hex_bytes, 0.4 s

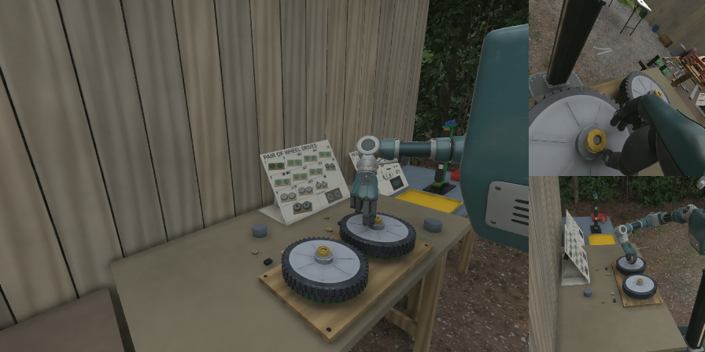R 302 386 716, 0 100 0, -38 0 -92, 36, tips 15 21 124, 24 72 125, 6 73 125, -9 40 66, -21 39 60. Base. Camera 501, -2 31 95, 100 5 0

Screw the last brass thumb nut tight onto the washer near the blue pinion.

93573A7FB800800800B937FD83E8058037CF8017FE7C8806800800800800800800800800800
